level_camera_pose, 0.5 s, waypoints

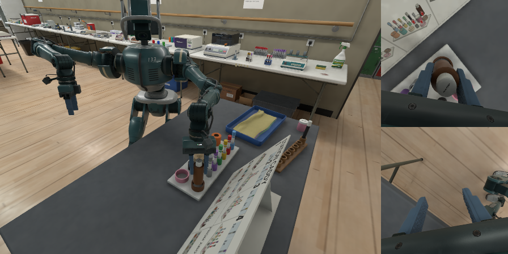R -535 420 779, -1 98 -18, -26 17 95, 60. L 35 494 480, 1 96 -29, -100 0 -4, 37. Base. Camera 1333, 1 55 84, 100 -1 0
R366605445499598482474517595060 L509624370501596471400500496037 B500500500

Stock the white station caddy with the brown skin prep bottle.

R366605445498598482475517595060 L509627370501596471400500496035
